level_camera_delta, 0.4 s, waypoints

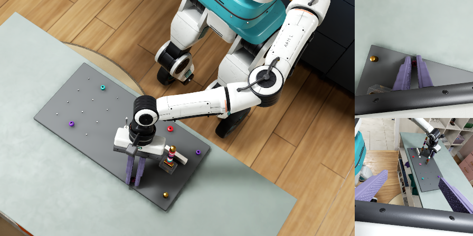R -135 957 955, 43 57 -70, -81 -10 -58, 128. L 16 1312 372, -9 90 -43, -98 0 19, 14. Camera 1344, 10 91 39, 99 -11 0

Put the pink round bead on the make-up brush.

R500500500 L506368579500535500486
